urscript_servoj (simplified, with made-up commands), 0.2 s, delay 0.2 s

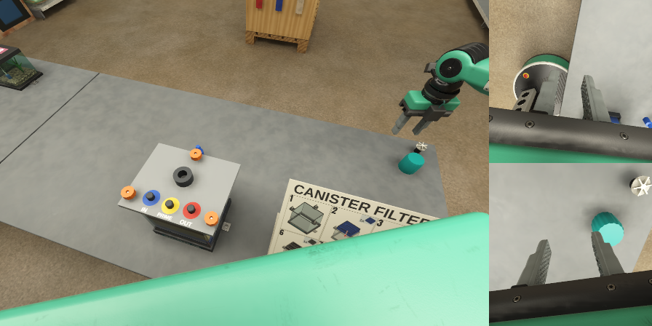R joints 88 85 -99 101 88 -81 29, 478 -565 137, -2 0 -100, -22 -97 0, 50. L joints 111 92 -92 118 -81 107 -90, 401 502 317, -1 1 -100, 88 -48 -1, 28. Torso joints 656. Base. Camera 123 -14 635, 55 -11 -83, -19 -98 0
right: servoj([1.5432, 1.4863, -1.7216, 1.7619, 1.5425, -1.4084, 0.5043])
right: rq_move(139)
left: servoj([1.9377, 1.5990, -1.6140, 2.0668, -1.4224, 1.8691, -1.5790])
left: rq_move(190)
set_torso([0.656])
set_base([0.000, 0.000, 0.0000])

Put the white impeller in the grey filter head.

right: servoj([1.5442, 1.4664, -1.8264, 1.4543, 1.6007, -1.3007, 0.2115])
left: servoj([1.9346, 1.6005, -1.6171, 2.0685, -1.4258, 1.8641, -1.5796])
set_torso([0.658])
set_base([0.000, 0.000, 0.0001])
